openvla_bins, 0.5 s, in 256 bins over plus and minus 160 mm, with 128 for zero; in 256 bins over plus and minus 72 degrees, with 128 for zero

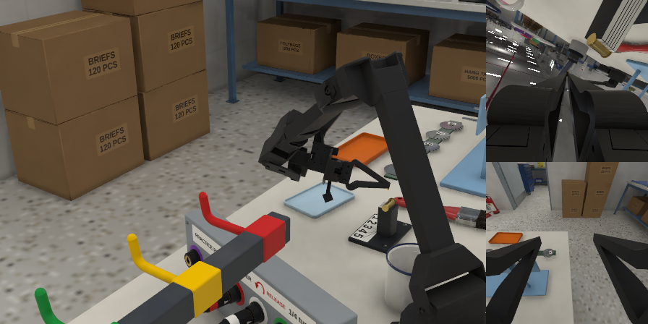R 761 -341 1443, -73 5 69, 61 -41 68, 66. L 247 35 1078, 96 25 -16, 17 -3 98, 2. Camera 610, -3 -91 -42

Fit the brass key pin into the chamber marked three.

128 128 128 128 128 128 255 130 136 135 165 138 104 0
